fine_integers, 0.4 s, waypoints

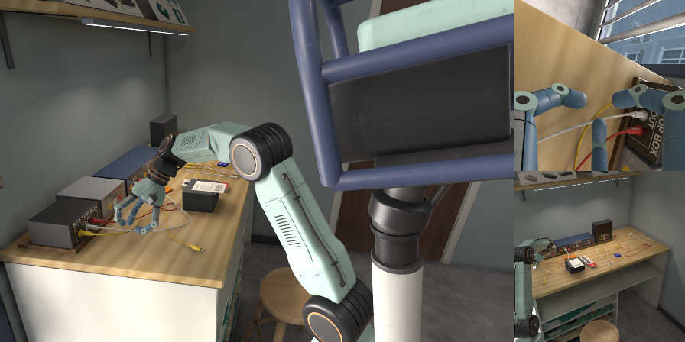R 545 -200 67, 41 43 -80, 91 -20 36, 33, tips 0 -24 132, 21 12 133, -21 12 133. Base. Camera 157 496 569, 5 -92 -39, -99 -9 7
54481,-19954,6667,-21958,-19523,-9655,3264,0,-2434,13242,2115,1188,13265,-2110,1218,13309,0,0,0

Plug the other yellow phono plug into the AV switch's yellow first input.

48724,-21057,6511,-14568,-23596,-8157,3272,0,-2408,13313,2094,1174,13260,-2099,1222,13316,-4,0,-1
